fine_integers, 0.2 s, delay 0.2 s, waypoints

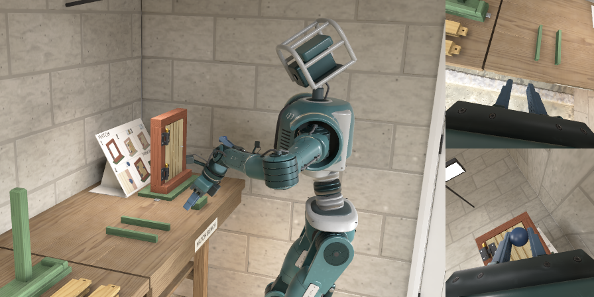R 387 -499 237, 78 -36 52, -24 -93 -29, 32. L 427 238 200, 53 -16 -84, -27 -96 1, 30. Base. Camera 201 1813 804, 8 -96 -25, -100 -9 4
38651,-49916,23686,13911,-5720,26689,3240,42735,23778,19986,28997,-3856,8660,2986,0,0,0

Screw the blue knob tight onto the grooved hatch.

44807,-51367,21686,14626,1618,24052,2462,42664,23741,19887,28997,-3858,8658,2986,15,25,1
